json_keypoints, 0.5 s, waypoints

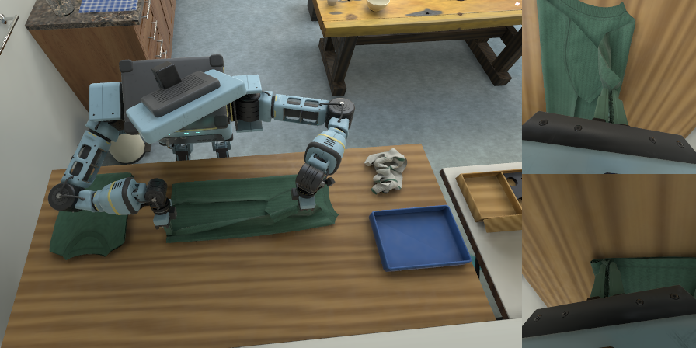R 439 -99 26, 38 0 -93, -93 0 -38, 4. L 430 411 158, -1 0 -100, 100 -1 -1, 4. Base. Camera 858 216 1172, -49 5 -87, 9 100 1
{"right": {"points": [393.6, -98.7, 137.6, 450.2, -98.7, 31.1, 427.6, -98.7, 21.9]}, "left": {"points": [431.3, 411.6, 278.4, 442.5, 411.1, 158.3, 418.1, 411.2, 158.5]}, "base": [0.0, 0.0, 0.000]}

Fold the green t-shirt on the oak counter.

{"right": {"points": [393.5, -98.8, 137.3, 448.0, -98.8, 29.9, 429.5, -98.7, 22.4]}, "left": {"points": [505.5, 411.1, 297.3, 514.8, 410.8, 177.2, 494.8, 410.9, 177.3]}, "base": [-0.1, 0.0, 0.000]}
